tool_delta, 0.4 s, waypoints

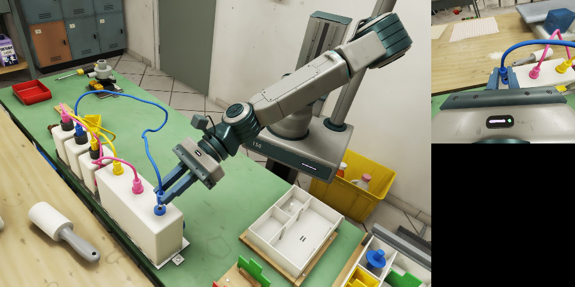R -64 463 408, -69 48 -54, -62 -1 78, 17. Camera 1502, 6 62 78, 100 -9 0

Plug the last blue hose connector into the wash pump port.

R499500501500500500483
